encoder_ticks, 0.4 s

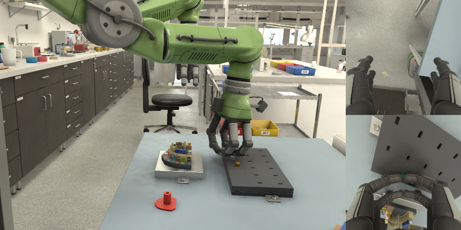R joints -21 12 33 43 141 117 -127, 502 -33 25, -12 -4 -99, 32 -95 0, 2, tips 18 -9 131, 18 9 131, -18 7 131, -18 -7 131. L joints 20 -21 72 57 53 -139 123, 453 333 157, 0 0 -100, 0 -100 0, 126, tips 18 74 147, 18 -74 147, -18 -74 147, -18 74 147. Torso joints 845. Base. Camera 307 -755 298, 9 97 -24, 100 -9 2
1808,2180,2425,2541,3655,3376,604,2,18,-9,131,18,9,131,-18,7,131,-18,-7,131,2274,1809,2871,2698,2653,467,3450,126,18,74,147,18,-74,147,-18,-74,147,-18,74,147,845,0,0,2048

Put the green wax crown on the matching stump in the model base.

1807,2150,2480,2558,3619,3441,570,0,18,-6,128,18,4,128,-18,1,128,-18,-3,128,2275,1808,2872,2699,2653,467,3450,126,18,74,147,18,-74,147,-18,-74,147,-18,74,147,845,0,0,2048
